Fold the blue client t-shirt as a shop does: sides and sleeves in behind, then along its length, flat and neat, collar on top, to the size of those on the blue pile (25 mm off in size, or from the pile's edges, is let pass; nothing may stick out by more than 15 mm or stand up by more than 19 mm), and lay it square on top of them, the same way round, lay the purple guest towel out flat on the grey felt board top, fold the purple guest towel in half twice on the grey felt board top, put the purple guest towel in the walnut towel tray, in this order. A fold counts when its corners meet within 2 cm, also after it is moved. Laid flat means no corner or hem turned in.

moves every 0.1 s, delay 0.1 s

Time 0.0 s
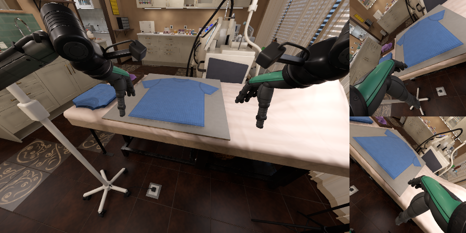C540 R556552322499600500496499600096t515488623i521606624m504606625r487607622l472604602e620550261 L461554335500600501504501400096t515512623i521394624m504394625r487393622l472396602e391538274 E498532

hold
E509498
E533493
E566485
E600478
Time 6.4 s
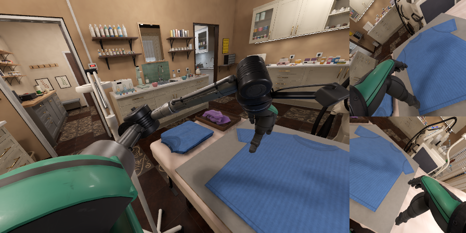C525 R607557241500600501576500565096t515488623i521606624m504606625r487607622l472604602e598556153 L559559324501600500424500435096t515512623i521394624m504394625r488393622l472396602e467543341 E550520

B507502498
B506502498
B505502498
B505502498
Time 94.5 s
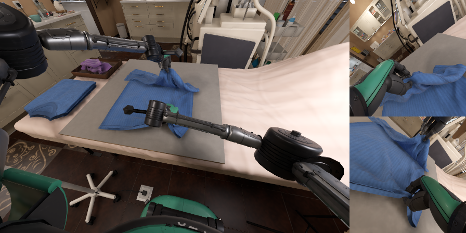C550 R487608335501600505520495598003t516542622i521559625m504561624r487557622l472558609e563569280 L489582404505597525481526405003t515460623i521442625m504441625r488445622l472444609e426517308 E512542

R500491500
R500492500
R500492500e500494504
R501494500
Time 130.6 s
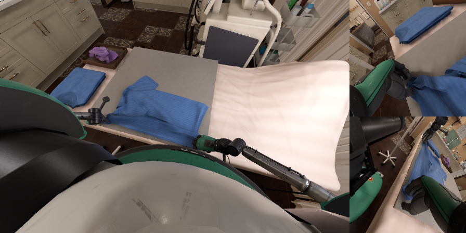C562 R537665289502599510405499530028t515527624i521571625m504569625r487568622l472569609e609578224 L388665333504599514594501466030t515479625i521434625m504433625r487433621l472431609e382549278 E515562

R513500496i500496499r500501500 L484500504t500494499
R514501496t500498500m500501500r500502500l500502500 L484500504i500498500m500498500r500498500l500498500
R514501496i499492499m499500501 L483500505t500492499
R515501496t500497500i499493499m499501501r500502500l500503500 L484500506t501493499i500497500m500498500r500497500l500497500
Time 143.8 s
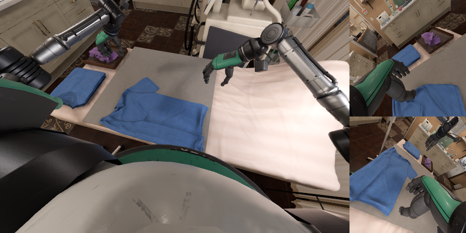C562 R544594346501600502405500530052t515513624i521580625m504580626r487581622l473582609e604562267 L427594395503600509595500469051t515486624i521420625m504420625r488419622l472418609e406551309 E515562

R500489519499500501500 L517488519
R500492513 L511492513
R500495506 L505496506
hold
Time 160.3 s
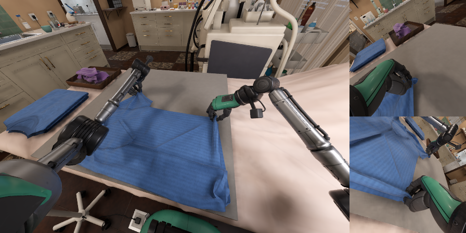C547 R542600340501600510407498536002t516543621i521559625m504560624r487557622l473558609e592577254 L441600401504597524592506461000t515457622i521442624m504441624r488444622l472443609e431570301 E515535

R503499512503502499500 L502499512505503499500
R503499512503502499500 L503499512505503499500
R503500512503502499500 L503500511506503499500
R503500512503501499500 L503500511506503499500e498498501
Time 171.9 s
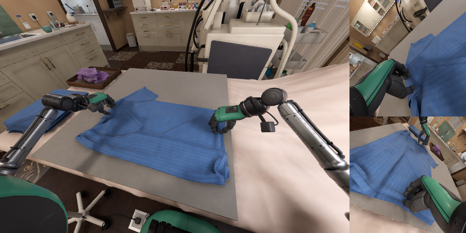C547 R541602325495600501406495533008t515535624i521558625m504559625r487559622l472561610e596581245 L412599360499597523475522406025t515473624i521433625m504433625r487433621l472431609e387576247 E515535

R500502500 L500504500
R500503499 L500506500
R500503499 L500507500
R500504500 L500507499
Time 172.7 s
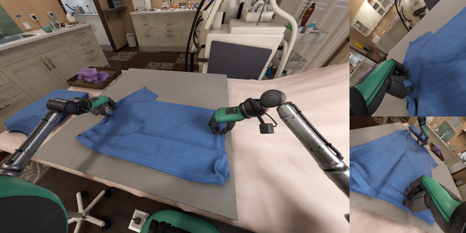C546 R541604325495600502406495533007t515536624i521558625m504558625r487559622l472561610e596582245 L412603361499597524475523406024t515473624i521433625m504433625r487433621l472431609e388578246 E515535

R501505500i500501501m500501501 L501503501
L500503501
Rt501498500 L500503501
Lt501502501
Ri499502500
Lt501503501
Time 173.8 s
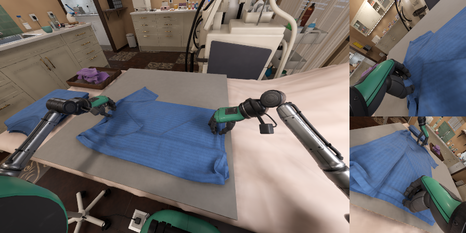C546 R541604325495600502406494533008t515535624i520559625m503558625r487559622l472561610e596582245 L411603361499597523475522406024t518473624i521433625m504433625r487433621l472431609e387577247 E515535

Ri501501500 L488504504
L487503504t495505501
R500505500t501498500 L487503504t494505501e496495500
Rm500502501 L487503504t494505501
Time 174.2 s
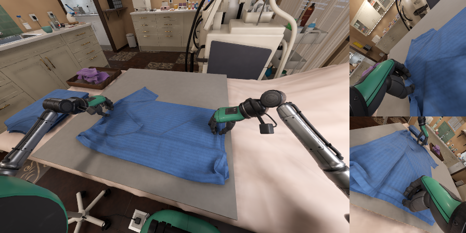C546 R541604325495600502406494533008t515535625i521559625m504558625r487559622l472561610e596582245 L406603362500597523475522406023t518472624i521433625m504433625r487433621l472431609e387577247 E515535

Rt501498500 L487504504t494505501
L486504504t494505501
L486504504t494505500
L487504504t494505500
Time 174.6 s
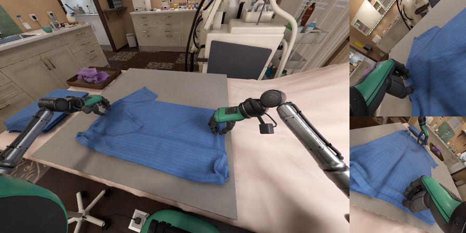C546 R541604325495600502406494533009t515535624i521559625m504558625r487559622l472561610e596582245 L402603363500597523475523406024t516473625i521433625m504433625r487433621l472431609e385575248 E515535

L487504504
L486504504
Ri500501501 L486504504t494505500
Rm500503502 L487504504
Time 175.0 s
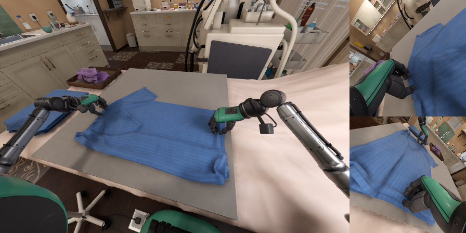C546 R541604325495600502406494533009t515535624i521559625m504558625r487559622l472561610e596582245 L397603365500597523475522406025t516473624i521433625m504433625r487433621l472431609e385574249 E515535

L487504504
L487504504t494503501
Rt500499501 L487504504t499500500i500501500r500503500l500503500
L489504503t503493499i500503499m500502499r500506500l500506500
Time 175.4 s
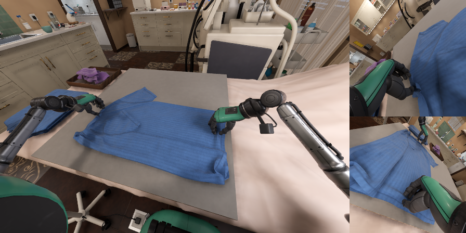C546 R541603325495600502406494533009t516534624i521558626m504558625r487559622l472561610e596582245 L392603366499597523475522406027t512476624i521433625m504433625r487433621l472431609e385573250 E515535

L490504503t503491498i500504499m500503499r500506500
Rt500499500i500501500 L492503503t501495499
L495502503t500499500i500501500m500501500
Lt499502501r500501500l500501500
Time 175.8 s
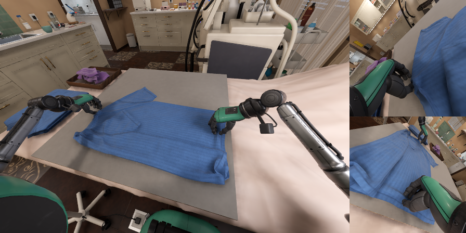C547 R541603325495600502406495533009t515535625i521558626m504558625r487559622l472561610e596582245 L388604367499597523475522406016t516467623i521437624m504436624r487439621l472436609e384572250 E515535

Lt498503501i500499501
Lt498503501r500501500l500502500
Lm500500501r500501500
Lt498503501m500501501r500501500
Rt499500500m500504502 L497502501r500501500
L494502502i500501500r500501500l500501500
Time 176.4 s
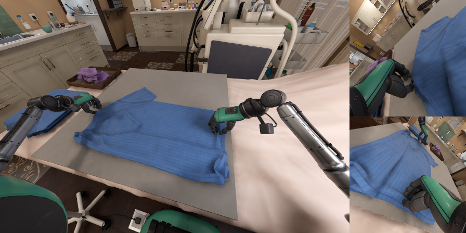C547 R541603325495600502406495533009t515535624i521559625m504558625r487559622l472561610e596582245 L388604367499597523475523406017t517468623i521436625m504436625r488441621l472439609e384572251 E515535

L491502503m500501500r500502500
L490502504t497504501i500499500m500498500r500496500l500497500
L488502504t497507501i500496500m500496500r500492500l501493500
L486501503t496507501l501493500
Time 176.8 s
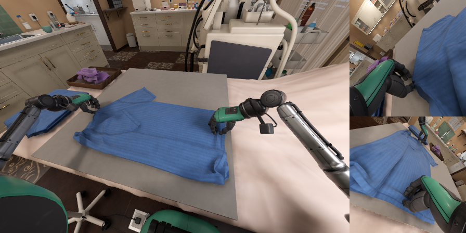C547 R541603325495600502406494533009t515535624i521559625m504559625r487559622l472561610e596582245 L385604368499597523475523406017t518469624i521436625m504436625r487439621l472438609e384572252 E515535

L486499502t495508501r500495500l500494500
L487497500t495507501
L489493500
L492489499t500501500i500499500m500498500r500498500l500498500
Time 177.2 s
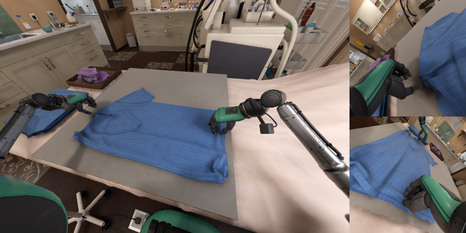C547 R541603325495600502406495534009t515535624i521559625m504558625r487559622l472561610e597582245 L380603368499597523475522406028t513476625i521433625m504433625r487433621l472430609e384571253 E515535

L494488497499501500500t501499500
Rt499501500 L496489494497501499500t502499500i500498500m500498500r500498500l500498500
L496490493
L497490492498500499500t501501500i500498500m500498500r500498500l500498500
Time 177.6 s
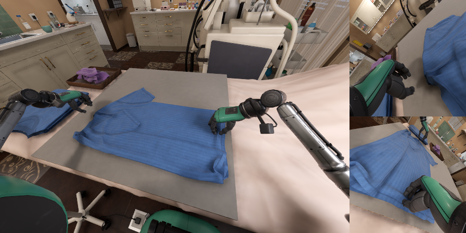C547 R541603325495600502406495534009t515535625i521559625m504558625r487559622l472561610e596582245 L377598366500598521474521406030t515476625i521431625m504431625r487431621l472428609e383569253 E515535

L498491491498500499500
Rm500504502 L498491491i500499500r500498500
L498492491498500500500i500499500r500499500
L498492491t500501500i500499500m500499500r500499500l500499500
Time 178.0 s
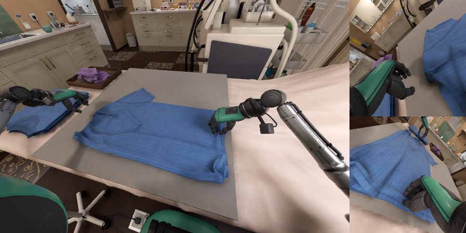C547 R541603325495600502406495534009t515535625i521559625m504559625r487559622l472561610e596582245 L376594362501598520474519405032t515477625i521430625m504429626r487429621l472427609e382568251 E515535

Ri499501500 L498492490498500499500i500499500
L498491490t500502500i500499500m500499500r500499500l500499500
L498491490498501499500
Rm500505502 L498492490i500499500m500499500r500499500l500499500
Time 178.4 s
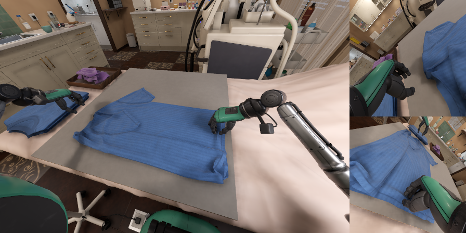C547 R541603325495600502406495534009t515535625i520559625m504559625r487559622l472561610e596582245 L375591358502598518475518405035t515478625i521428625m504428626r487428621l472426609e382569249 E515535

Ri501500500 L499491491
L499492491499500500500t500501500i500499500m500499500r500499500l500498500
L499492491498500500500
L499491490498500499500t500501500i500499500m500499500r500499500
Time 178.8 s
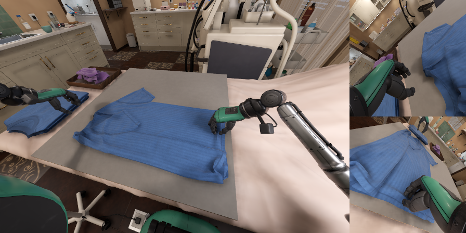C547 R541603325495600502406495534009t515535625i521559625m504559625r487559622l472561610e596582245 L374587354503599516474516405037t515479625i521427625m504427626r487427621l472424609e382569247 E515535

L498491490
L498492491t500501500i500499500m500499500r500499500
L499493492499500500500
L499494493
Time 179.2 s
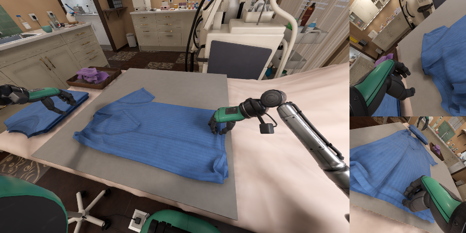C547 R541603325495600502406495534009t515535625i521559625m504559625r487559622l472561610e596582245 L374583350503599515474515405038t515480625i521426625m504426626r487426621l472424609e382569245 E515535

Rt499500499i500499500 L499496495499500500500
L500497497
Rm499504503
L500500500
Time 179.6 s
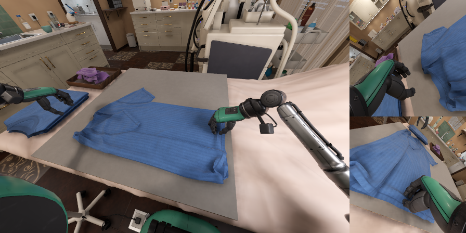C547 R541604325495600502406495534008t515535624i521559625m504559625r487559622l472561610e596582245 L374582347503599514474515404039t515480625i521426625m504426626r487425622l472424609e382569244 E515535

Rt500501500i500499500m500502501r500496500l500496500
Rt501505499i500497499m500500499r500494500l500494500
R501503500t501507498i500496498m500499499
R501499500i500496499
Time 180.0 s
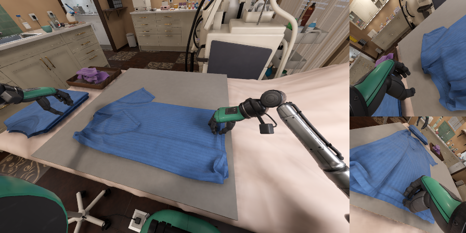C547 R541604325495600502406495533005t515537623i521557625m504558624r487555622l472557610e596582245 L373582347503599514474514404039t515480625i521426625m504426626r487425622l472424609e382569244 E515535

R502494501
R502487504t501505499m500499500
R503484509t501504499
R504488516500501500500t501502500
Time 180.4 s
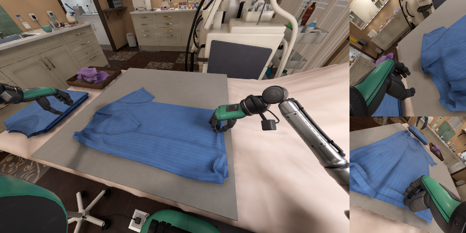C547 R541600326495600501406495533002t515540623i521557625m504558624r487554622l472556610e596581246 L373582347503599514474514404039t515480625i521426625m504426626r487425622l472424609e382569244 E515535

R506495523500502500500t501500500i500498499m500499500r500499500l500499500
R508499526500502500500t500499500
R508500527500502499500t500499501i500499500
R508500527500502499500t500498501
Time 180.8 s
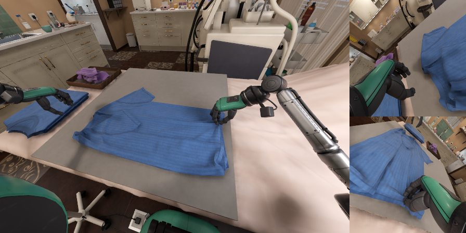C547 R544598335495600501407495535002t515539623i521556625m504557625r487553622l472555610e594577252 L373582347503599514474514404039t515480625i521426625m504426626r487425622l472424609e382569244 E515535

R507500526501502500500t500496501i500503501m500502501r500504500l500503500
R507500526501502500500r500506499l500507500
R507502525501503500500r500506500l501505499
R506505521r500503500l500503500
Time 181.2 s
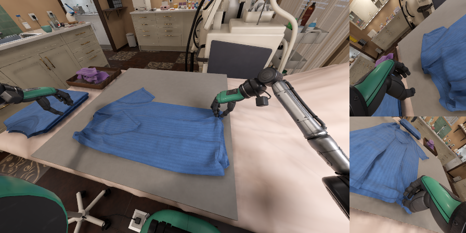C547 R547598346495600501408495538008t515535624i521558626m504559625r487557621l472559610e590573260 L373582347503599514474514404039t515480625i521426625m504426626r487425622l472424609e382569244 E515535

R504509515l500501500
R503509508
R502508503
hold
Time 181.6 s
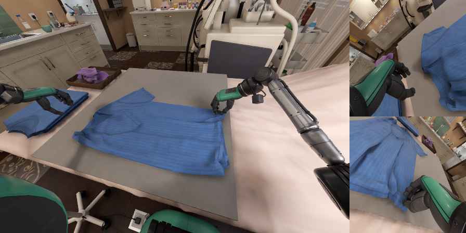C547 R548601352495600502408495539009t515535624i521559626m504559625r487559622l472561609e586571264 L373582347503599514474514404039t515480625i521426625m504426626r487425622l472424609e382569244 E515535

hold
hold
hold
R500505500
R500509500
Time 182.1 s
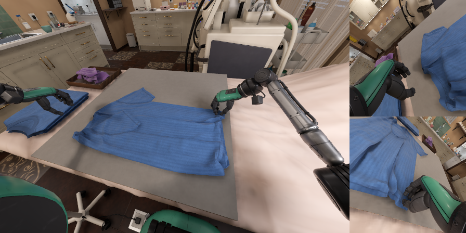C547 R549602352495600502408495539009t515535624i521559626m504559625r487559622l472561609e586571264 L373582347503599514474514404039t515480625i521426625m504426626r487425622l472424609e382569244 E515535

R499508500
hold
Rt499500501
R500506500
hold
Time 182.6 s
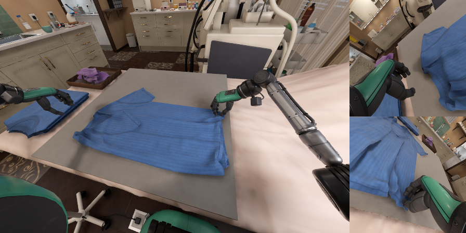C546 R549603353496600502408495539009t515535624i521558626m504559625r487559622l472561609e586572264 L373582347503599514474514404039t515480625i521426625m504426626r487425622l472424609e382569244 E515535

L502500502499501500500
L507500504500502499500
Rt499499500 L514500507501503499500
L521500511501505499500
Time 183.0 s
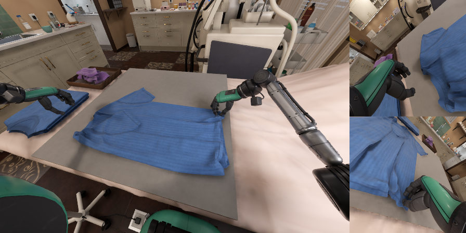C546 R549603353496600502408495539008t515535625i521558626m504559625r487559622l472561609e586572264 L375582348505599514473515405039t515480625i521426625m504426626r487425622l472424609e382569245 E515535

L529500514501507499500e502501510
Rt499499500 L536499516502508499500e504504513
L544498517503510498500e505506514
L551497517504512498500e505505517
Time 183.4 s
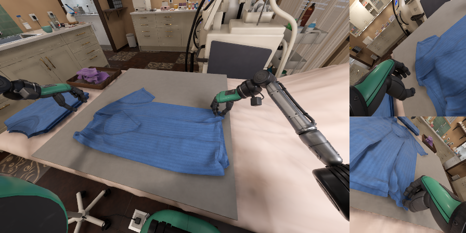C546 R549603353496600502408495539009t515535624i521558626m504559625r487559622l472561609e586572264 L388582354507599515463517409039t515480625i521426625m504426626r487425622l472424609e383570248 E515535

Rt499499500 L557496517504514498500e506504519
L563493516504515499500e507502521
L568491513505516499500e508501523
L572489509505517499500e508501524
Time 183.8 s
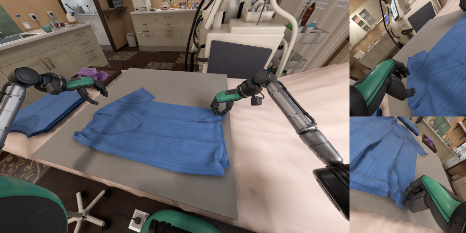C547 R549603352496600502408495539009t515535624i521558626m504559625r487559622l472561609e586572264 L413579360512597519446522419039t515480625i521426625m504426626r487425622l472424609e385571256 E515535

L575488505505518499500e509499525
L577487500505519499500e509497526
L577486494506520500500e509495525
L576487488506520500500e509494525
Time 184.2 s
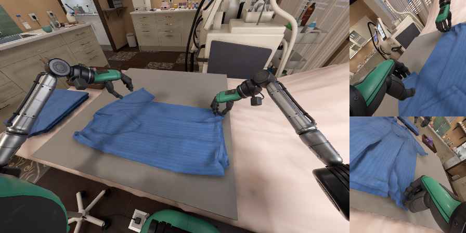C547 R549603352496600502408495539009t515535624i521558626m504559625r487559622l472561609e586572264 L444574361518596521427527438039t515480625i521426625m504426626r487425622l472424609e388570267 E515535

Ri499500500 L574487483506520501500e509491525
L570490477505520502500e509488524
L565492472505520503500e508486522
L558495469504519503500e507484520
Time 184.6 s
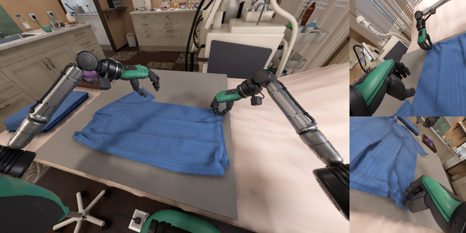C547 R549603352496600502408495539009t515535624i520558625m504559625r487559622l472561609e586572264 L474569353521595523411528463039t515480625i521426625m504426626r487425622l472424609e392566277 E515535

L552499466504518503500e506483519
L545502465503517504500e505482517
Ri501501499m501500499 L538505464503516505500e505482515
Rt499499501 L531507465502515505500e504481513
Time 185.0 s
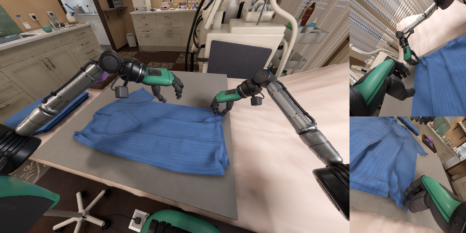C547 R549603352496600502408495539009t515535624i520558625m504559625r487559622l472561609e586572264 L495569339520595523403523488039t515480625i521426625m504426626r487425622l472424609e395559285 E515535

L524510466501514505500e503481511
Rt498499501i500500501m500500501 L518511468501512506500e502481509
Rm499500501 L513511470501511506500e502482508
L509512473500509505500e501483506
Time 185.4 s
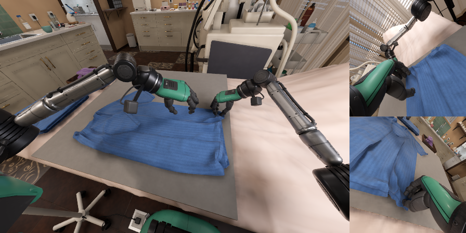C546 R549603353496600502408495539009t515535625i521559625m505559625r487559622l472561609e586572264 L504573325516596523401515507039t515480625i521426625m504426626r487425622l472424609e396551291 E515535

L506513476499508505500e501485505
L504511480499507505500e501486504
R500501501 L500499503500499500500e500501500
hold
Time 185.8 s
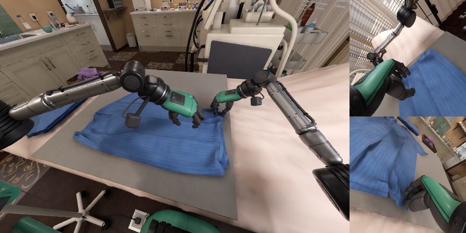C546 R549603353496600502408495539008t515535625i521559626m504559625r487559622l472561609e586572264 L506578315512597521402508518039t515480625i521426625m504426626r487425622l472424609e397545293 E515535

Rt499498500
hold
hold
L503502498500501500500t500501500l500499500
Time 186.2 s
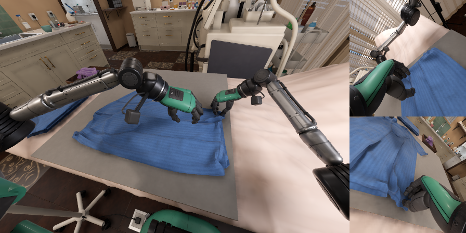C547 R548603352496600502408495539009t515535625i521559626m504559625r487559622l472561609e586571264 L506576318513597522402510514039t515480625i521426625m504426626r487425622l472424609e397546292 E515535

L506505496i500499500m500499500r500499500
L510508494500501501500
L513509492500501501500t500501500l500499500
Rt498499500 L515511490500502501500
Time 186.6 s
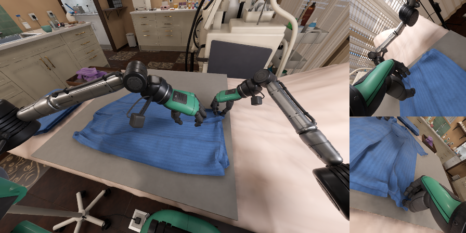C547 R548603352496600502408495539009t515535625i521559626m504559625r487559622l472561609e586571264 L509578316513597521402509515041t515481625i521425625m504425626r487425622l472423609e398547293 E515535

L517513488500502501500i500499500m500499500r500499500l500499500
L519514487499502502500
L519514488499502502500t500501500i500499500r500499500l500499500
L519513488500502501500
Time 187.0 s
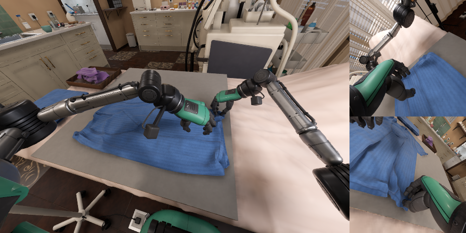C547 R548603352496600502408495539009t515535625i521559626m504559625r487559622l472561609e586571264 L516583311511597520402507518042t515481625i521424625m504424626r487424621l472422609e404550297 E515535

Rt499500500 L518513488500503501500t500502500i500499500m500499500r500499500l500499500
L518513488500503501500
L518514488500502502500i500499500l500499500
L517512489500502502500
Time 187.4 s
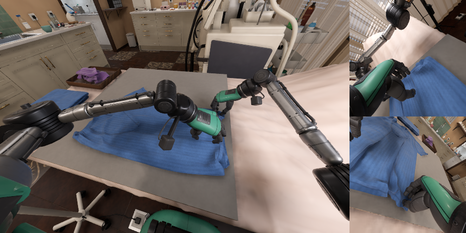C547 R548603352496600502408495539009t515535624i521559626m504559625r487559622l472561609e586571264 L524589307510598520403505522045t514483625i521423625m504423626r487423621l472421609e412554301 E515535

L515510490
L511508493500501500500
L507506495500501500500
L504503498
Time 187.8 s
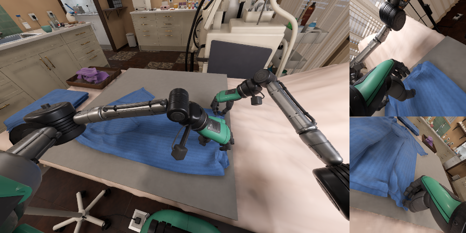C547 R548603352495600502408495539009t515535624i521559626m504559625r487559622l472561609e586571264 L529593303509598519403504524045t514483625i521423625m504423626r487423621l472421609e419557303 E515535

Le501497502
hold
hold
Rt499498499i500502500m500502500r500502500l500502500
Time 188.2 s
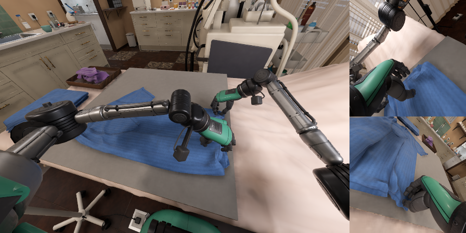C547 R548603352495600502408495539009t515535624i521559626m504559625r487559622l472561609e586571264 L530594302509598519403504524045t514483625i521423625m504423626r487423621l472421609e419557303 E515535

R500503500t499497499r500503500l500503500
Rt499495500i500503500m500503500r500503500l500504500
R500503500t499495500m500503500r500502500
Rt499494501i500503500l500501500
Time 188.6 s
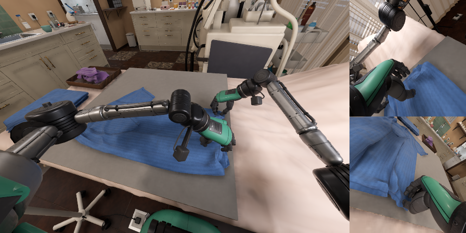C547 R548603352495600502408495539012t515534623i521561625m504561625r487562622l472564609e586572264 L530593302509598520403504524045t514483625i521423625m504423626r487423621l472421609e419557303 E515535

Rm500502500
hold
Rt500495501r500499500l500498500
Rt500501500i500498499m500499500r500495500l500494500
Rt501507499i500495499m500497500
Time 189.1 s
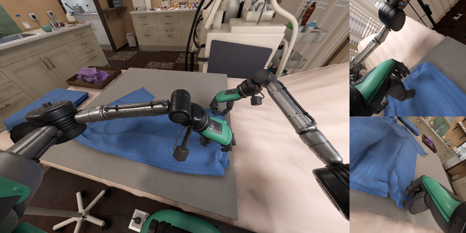C547 R548603352495600502408495539014t515533623i521562625m504562625r487562622l472564609e586572264 L530593302509598520403504524045t514483625i521423625m504423626r487423621l472421609e419557303 E515535

Rt501511497i500493498m500497499 L501501502
L501503504
Rt501504499m500498499r500498500l500499500 L502505506
Rt500497501i500501500m500499500 L503506508
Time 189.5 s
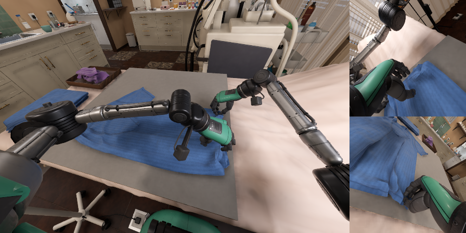C547 R548603352495600502408495539001t516542621i521556623m504560624r487558622l472559609e586572264 L530594303509598519403504524045t514483625i521423625m504423626r487423621l472421609e419557303 E515535

Rt500495502i500502501m500500501 L504508510
Rt500494502 L505509511
Rt499494502i500502501m500501501l500499500 L504509510
Ri500502501r500499500 L503508509
